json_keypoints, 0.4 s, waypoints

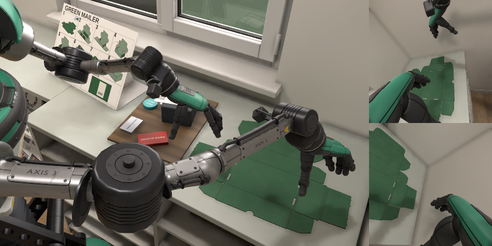R 717 -196 1017, 8 -30 -95, 91 41 -5, 96, tips 15 -12 123, 21 106 124, 4 106 125, -13 107 122, -28 104 102. L 489 20 1005, 2 -20 -98, -98 20 -6, 96, tips 15 12 123, 21 -106 124, 4 -106 125, -13 -107 122, -28 -104 102. Base. Camera 302 -606 1618, 18 73 -66, 97 -23 1
{"right": {"points": [706.8, -159.7, 1131.3, 664.1, -219.2, 1020.0, 769.9, -171.9, 1014.6], "thumb": [14.9, -12.1, 123.1], "index": [21.1, 105.7, 124.2], "middle": [4.0, 106.3, 125.3], "ring": [-12.5, 106.7, 121.6], "little": [-28.1, 104.4, 102.2]}, "left": {"points": [486.0, 44.0, 1123.0, 431.9, 31.6, 1001.8, 545.4, 8.9, 1009.0], "thumb": [15.1, 12.0, 123.1], "index": [21.1, -105.7, 124.2], "middle": [4.0, -106.2, 125.3], "ring": [-12.6, -106.9, 121.5], "little": [-28.1, -104.4, 102.2]}, "base": [0.0, 0.0, 0.000]}

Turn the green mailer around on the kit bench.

{"right": {"points": [706.6, -159.5, 1131.5, 663.9, -219.0, 1020.1, 769.7, -171.7, 1014.7], "thumb": [14.9, -12.0, 123.1]}, "left": {"points": [500.2, 12.3, 1133.2, 455.8, 14.9, 1007.6, 568.7, -8.0, 1020.7]}}
